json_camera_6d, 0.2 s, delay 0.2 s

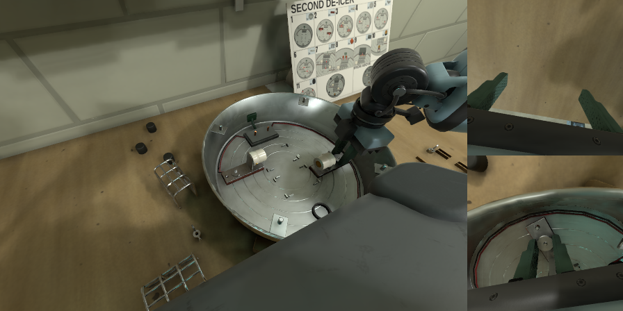R 267 0 479, 0 62 79, 18 77 -61, 22. L -465 209 170, 1 62 79, 90 -35 26, 110. Base. Head -26 52. Camera 412, 0 -62 -78
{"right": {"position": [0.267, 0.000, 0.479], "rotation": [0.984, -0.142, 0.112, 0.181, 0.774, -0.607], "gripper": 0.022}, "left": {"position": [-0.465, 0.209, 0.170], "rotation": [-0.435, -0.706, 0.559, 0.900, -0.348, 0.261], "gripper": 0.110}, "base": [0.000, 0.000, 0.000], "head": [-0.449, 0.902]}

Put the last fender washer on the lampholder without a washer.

{"right": {"position": [0.267, 0.002, 0.482], "rotation": [0.984, -0.142, 0.112, 0.181, 0.774, -0.606], "gripper": 0.000}, "left": {"position": [-0.465, 0.209, 0.170], "rotation": [-0.435, -0.706, 0.559, 0.900, -0.348, 0.261], "gripper": 0.110}, "base": [0.000, 0.000, 0.000], "head": [-0.447, 0.902]}
